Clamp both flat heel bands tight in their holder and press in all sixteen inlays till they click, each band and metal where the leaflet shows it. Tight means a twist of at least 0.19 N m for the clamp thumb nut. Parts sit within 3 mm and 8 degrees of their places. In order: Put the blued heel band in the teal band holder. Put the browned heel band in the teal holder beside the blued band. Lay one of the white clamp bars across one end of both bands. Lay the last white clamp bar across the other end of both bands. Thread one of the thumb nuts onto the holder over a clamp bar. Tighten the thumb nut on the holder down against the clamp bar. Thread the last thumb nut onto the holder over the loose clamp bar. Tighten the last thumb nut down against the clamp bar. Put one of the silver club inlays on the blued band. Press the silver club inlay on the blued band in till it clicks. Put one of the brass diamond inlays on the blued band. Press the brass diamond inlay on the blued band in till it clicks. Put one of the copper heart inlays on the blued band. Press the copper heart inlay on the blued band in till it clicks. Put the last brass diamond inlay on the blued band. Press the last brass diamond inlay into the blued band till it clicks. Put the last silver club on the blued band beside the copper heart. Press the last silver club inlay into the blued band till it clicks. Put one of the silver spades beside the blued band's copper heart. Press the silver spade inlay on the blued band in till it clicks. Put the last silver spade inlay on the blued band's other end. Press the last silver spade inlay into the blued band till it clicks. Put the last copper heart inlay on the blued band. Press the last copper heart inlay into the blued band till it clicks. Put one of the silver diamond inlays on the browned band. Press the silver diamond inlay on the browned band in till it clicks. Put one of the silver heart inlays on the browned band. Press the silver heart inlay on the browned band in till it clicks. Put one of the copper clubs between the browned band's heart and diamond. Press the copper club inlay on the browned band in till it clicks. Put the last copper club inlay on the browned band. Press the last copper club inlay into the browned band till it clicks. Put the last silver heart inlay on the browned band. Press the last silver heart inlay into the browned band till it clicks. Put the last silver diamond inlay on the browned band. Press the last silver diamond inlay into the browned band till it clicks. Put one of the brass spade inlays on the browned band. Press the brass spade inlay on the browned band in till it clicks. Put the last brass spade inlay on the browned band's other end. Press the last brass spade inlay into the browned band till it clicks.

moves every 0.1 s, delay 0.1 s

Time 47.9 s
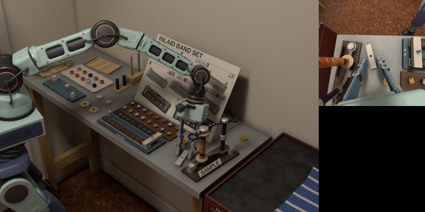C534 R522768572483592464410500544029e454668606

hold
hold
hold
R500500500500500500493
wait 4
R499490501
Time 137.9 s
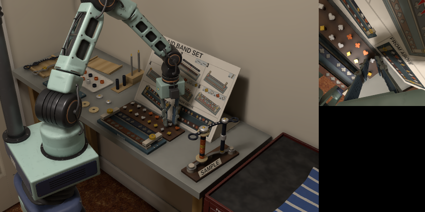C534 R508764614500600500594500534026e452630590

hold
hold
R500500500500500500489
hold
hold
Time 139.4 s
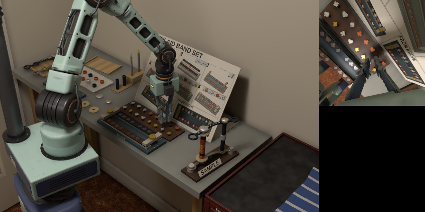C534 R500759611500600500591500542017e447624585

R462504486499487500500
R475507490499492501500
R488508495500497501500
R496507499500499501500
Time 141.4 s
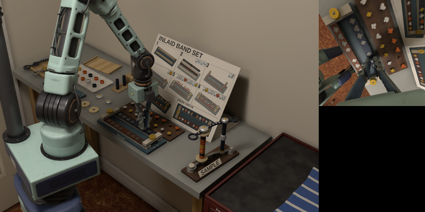C534 R483761604500600500581500559006e441618578

hold
R500504500
R500508500
R500509500
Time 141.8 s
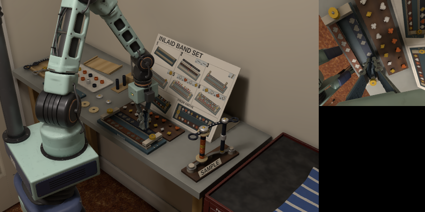C534 R483762604500600500581500559005e441618578

R500510500500500500497
R500510500
hold
hold
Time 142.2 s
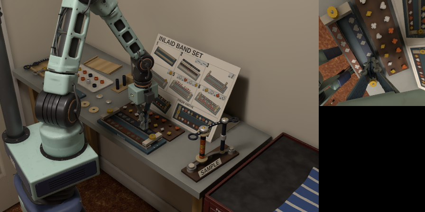C534 R483762604500600500581500559000e442619579

hold
hold
hold
R501504501499499500520
R501499503499497500500
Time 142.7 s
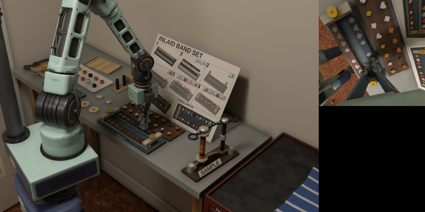C534 R483762604500600500581500559000e442619579

R503493509500492500500
R504488516501485500500
R507491525500476500500
R509497531500470500500
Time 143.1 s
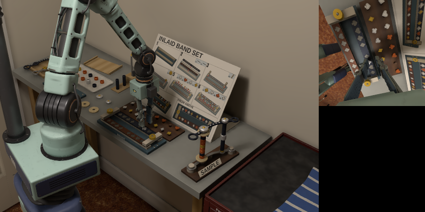C534 R485759608500600500573500568026e441619579

R508505525500476501500
R505508514500486500500
R502508506501493500500
R500505502501497500500
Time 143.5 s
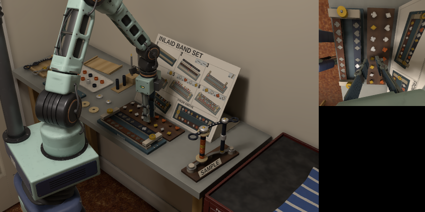C534 R488761618500600499544501590026e445622583

R501502501
R500501500
hold
R500500500
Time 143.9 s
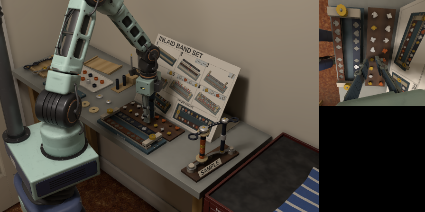C534 R488762618500600500543500590026e446623584

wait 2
R500503500
R500506500
R500507500
R500506500
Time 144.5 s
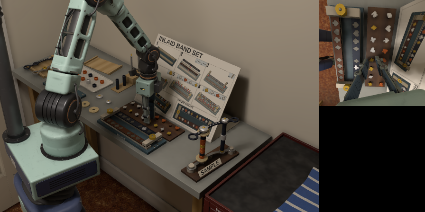C534 R488763619500600500543500590026e446623584

hold
R500501500
R500500500500500500489
hold
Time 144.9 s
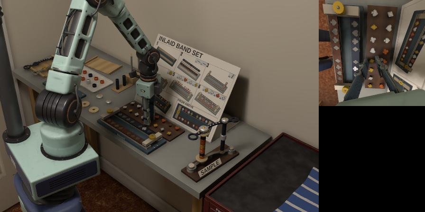C534 R488765619500600500543500590026e447624585

hold
hold
hold
hold
R499496499
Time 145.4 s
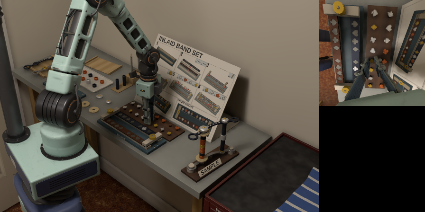C534 R488765619500600500543500590018e447624585

R498491497500501500500
R495487493500505500500
R490486488500510500500
R484491482500518500500
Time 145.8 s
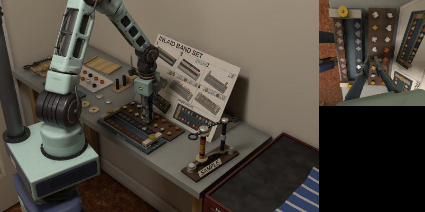C534 R486760616500600500548500588018e445622583

R481500478499522500500
R485506483499517500500
R492509491500508500500
R497507496
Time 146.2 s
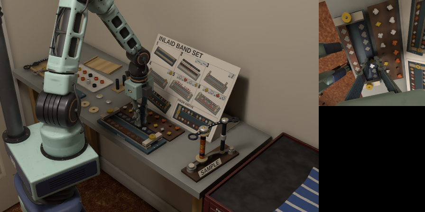C534 R479761608500600500569500572018e439618578

R500504499500501501500
hold
R500501500500500500510
R500500500500500499506
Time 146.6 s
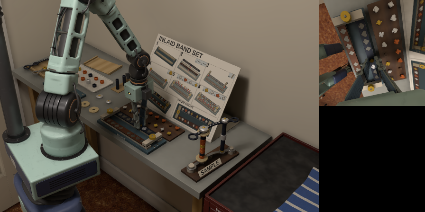C534 R479762608499600500570500571018e440619579

hold
hold
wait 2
R500498500
R500496500
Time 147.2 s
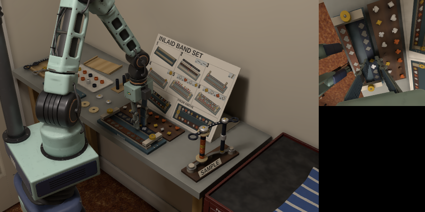C534 R479762608500600500570500571024e440618579

hold
R500498500
R500499500500500500483
hold
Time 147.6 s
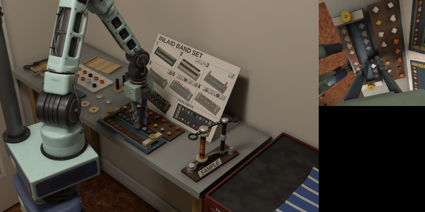C534 R479761608500600500570500571024e439618578

hold
hold
hold
R500504500
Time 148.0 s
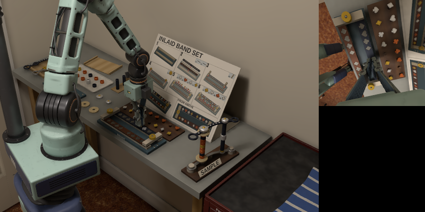C534 R479761608500600500570500571004e439618578

R500507500
R500509500
R500510500
R500510500
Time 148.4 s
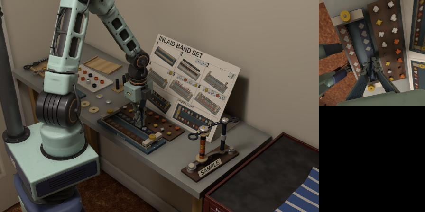C534 R479762608500600500570500571003e440619579

hold
hold
R501505500499499500519
R503500501499497500500
R508493504500494500500
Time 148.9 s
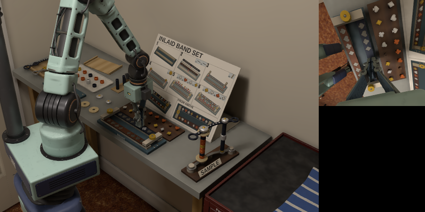C534 R479762608500600500570500572003e440619579

R515488507500489501500
R527490513500480500500
R536496519500472500500
R537501520500471500500
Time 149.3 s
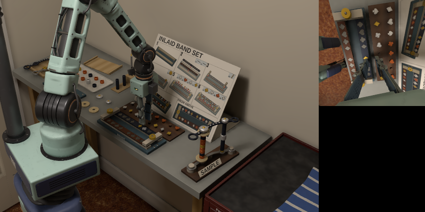C534 R486758612500600500555500584025e443619579

R534502518500474500500
R524505513500481500500
R513508507500490500500
R506508503501495499500
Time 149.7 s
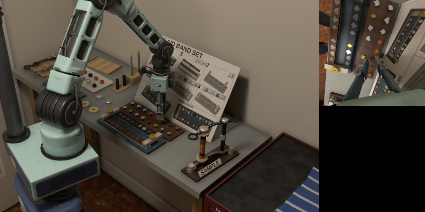C534 R500760620499600499520501598025e453625583

R502505501
R500502500
R500501500
hold
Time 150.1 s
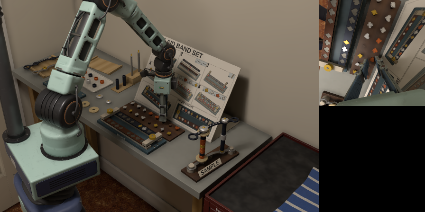C534 R502762620500600500515500599025e455627584

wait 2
R500503500
R500506500
R500507500
R500506500
